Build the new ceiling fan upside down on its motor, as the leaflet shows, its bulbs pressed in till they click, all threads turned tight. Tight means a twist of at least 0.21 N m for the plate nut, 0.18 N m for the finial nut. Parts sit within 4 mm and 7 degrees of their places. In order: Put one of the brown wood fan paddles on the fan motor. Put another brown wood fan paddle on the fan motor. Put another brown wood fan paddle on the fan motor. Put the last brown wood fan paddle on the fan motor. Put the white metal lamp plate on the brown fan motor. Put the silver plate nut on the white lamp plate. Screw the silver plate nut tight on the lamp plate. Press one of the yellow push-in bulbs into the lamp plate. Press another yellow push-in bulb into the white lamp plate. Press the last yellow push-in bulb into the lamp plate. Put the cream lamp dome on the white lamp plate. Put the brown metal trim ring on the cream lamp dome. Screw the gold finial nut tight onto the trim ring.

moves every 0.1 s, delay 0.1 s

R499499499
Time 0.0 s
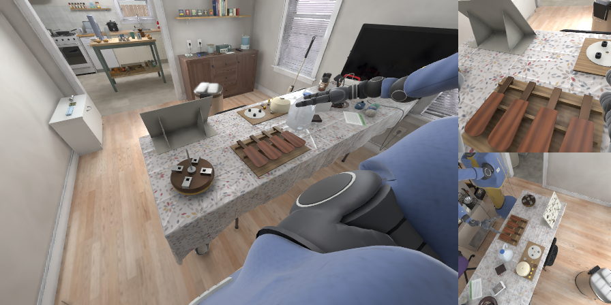C543 R594586436421542544556524579152t500408677i515590678m485590678e652478308 E461543

E508501
E528504
R500498499 E557508
E588512
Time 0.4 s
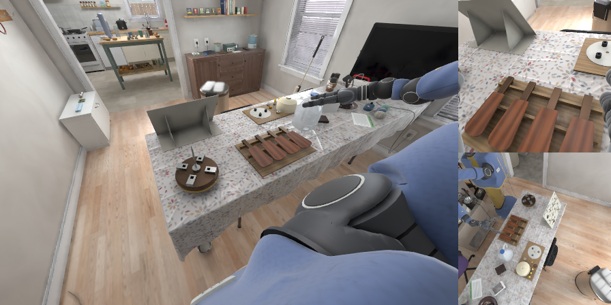C544 R607586430424542549561524575152t500408677i515590678m485590678e657478299 E464543

E616516
E638519
E652521
E656522
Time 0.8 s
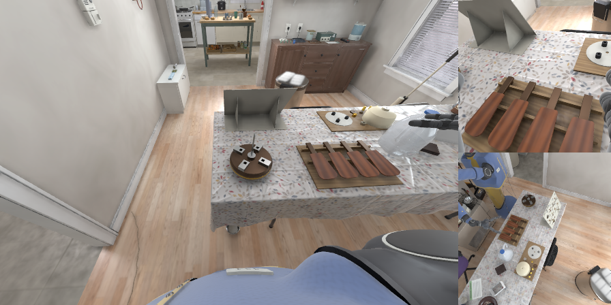C547 R680585369450543576587524543152t500408677i515590678m485590678e672476229 E488547

E651522
E636519
E613516
E582511
